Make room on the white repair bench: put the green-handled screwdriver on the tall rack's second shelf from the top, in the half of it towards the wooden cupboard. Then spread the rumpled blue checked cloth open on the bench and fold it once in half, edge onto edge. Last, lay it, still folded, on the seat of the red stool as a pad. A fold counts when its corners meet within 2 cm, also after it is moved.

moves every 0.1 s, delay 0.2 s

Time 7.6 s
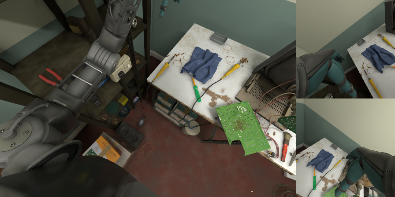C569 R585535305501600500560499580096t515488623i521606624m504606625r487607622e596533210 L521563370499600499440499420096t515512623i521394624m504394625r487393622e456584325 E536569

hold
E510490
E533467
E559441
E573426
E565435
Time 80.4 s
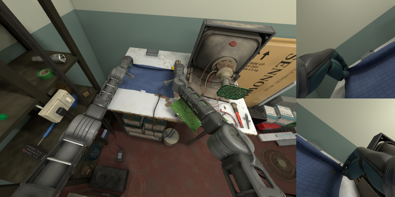C555 R552630406515572568514430570020t515530624i521565626m504565626r486567622e567596270 L468630423514572568486569429020t515470624i521436625m504433625r486433622e436604286 E508555

Rr500502499 Li500499501m500498501
Rt500501500i500499500 Lr500498500
Rt500501500
hold
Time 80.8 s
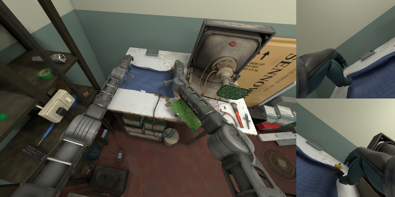C555 R552630406515572568514430570041t515519624i521574625m504575625r487575621e567596270 L468630423514572568486569429041t515481625i521425626m504425626r488425622e436604286 E508555

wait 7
R500494498498500500500 L499494498499500501500
R500480494494500501500 L499480494494500501500
R501469489490500502500e530483499 L499470488490501502500
R499468483486499503500e532479498 L498468482487503503500
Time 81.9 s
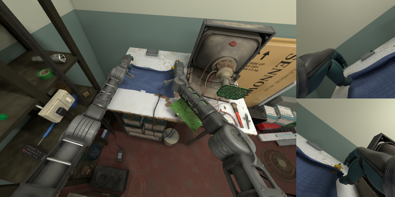C555 R552627405514574565515433573040t515519625i521574625m504575625r487575621e570595270 L468627422513574566486567427040t515481625i521425626m504425626r488425622e434605286 E508555

R497476476484499503500e530481496 L496476476485504505500
R495487470483498503500 L493486471484506505500
R494496467483498502500 L491496468484508506500e472497497
R495500466484498502500 L490501467484509506500
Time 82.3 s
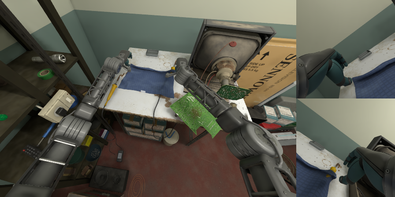C555 R551617395510586549516450585040t515519625i521574625m504575625r487575621e583588268 L466617412511586549478550416040t515481625i521425626m504425626r488425622e423605286 E508555

R494502466484498503500 L490501468485509506500
R495502467484498503500 L491502468485509505500
R495502467484498502500 L491503468485509505500
R495503467484499502500e510494496 L490503468485509506500
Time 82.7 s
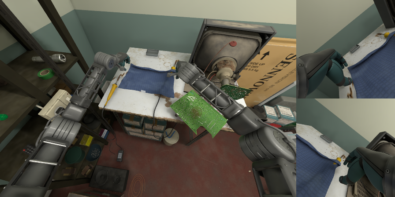C555 R548618380506596529515471594040t515519625i521574625m504575625r487575621e590587265 L462618398508596528464529412040t515481625i521425626m504425626r488425622e413604284 E508555

R495503467484499503500e509494497 L490503468484509506500
R494502467484498503500 L490503468484509506500
R495502472486498502500 L492503473487507504500
R497501484492499501500 L495502484493504502500
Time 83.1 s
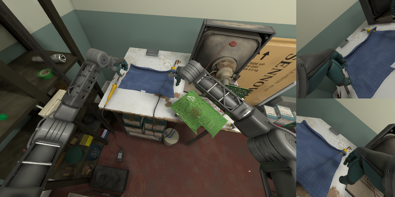C555 R546620365502600507514493599040t515519625i521574625m504575625r487575621e594585263 L458619383502600507451507413040t515481625i521425626m504425626r488425622e408602283 E508555

hold
hold
hold
hold
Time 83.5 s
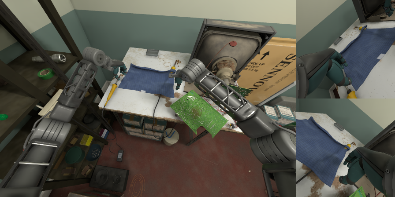C555 R545620361501600500513500599040t515519625i521574625m504575625r487575621e595585263 L457620379500600500448500415040t515481625i521425626m504425626r488425622e407602283 E508555

R494513502 L503514504500499500500
R489525503500499500500 L505528509500498500500
R487533504 L506536510499498500500
R489530504500499500500 L505533509500498500500
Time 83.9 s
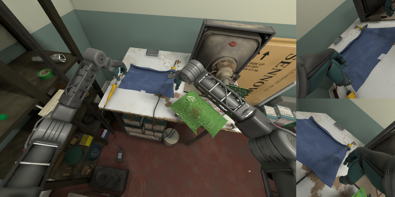C555 R542626362501600500512500599040t515519625i521574625m504575625r487575621e593587264 L458627381500600500449500414040t515481625i521425626m504425626r488425622e409604283 E508555

R492525502 L504526506500498500500
R497518501 L501519503
R500515500 L500515501
R500514499e501502499 L500514499
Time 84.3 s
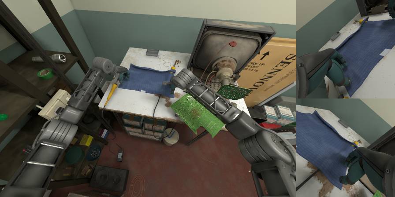C555 R539635363501600500511500599040t515519625i521574625m504575625r487575621e590591264 L459636383500600500451500413040t515481625i521425626m504425626r488425622e412606283 E508555

R500509494 L500509493
R500504489 L499503487
R500504484 L497502482
R499504483 L497501480
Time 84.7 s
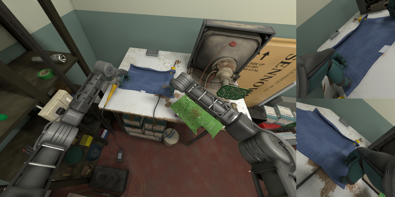C555 R539638361500600501511499599039t515520624i521574625m504574625r487575621e591592263 L459640381500600500451500413040t515481624i521425626m504425626r488425622e410609280 E508555

R499504483m500500501 L498502481
R499504483 L498502482
R499504483t499498500 L497501482
R500502484 L497499482
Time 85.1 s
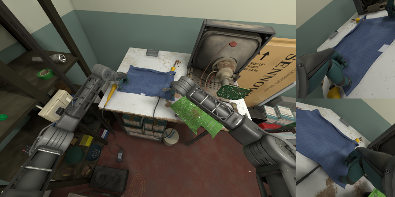C555 R539638356500600501511499599039t515520624i521574625m504575625r487575621e595593260 L458640374500600500451500413040t515480624i521425626m504425626r488425622e405613276 E508555

R500490490 L498488489
R501476498 L498474499
R502466508 L496465509
R502467511 L493467513
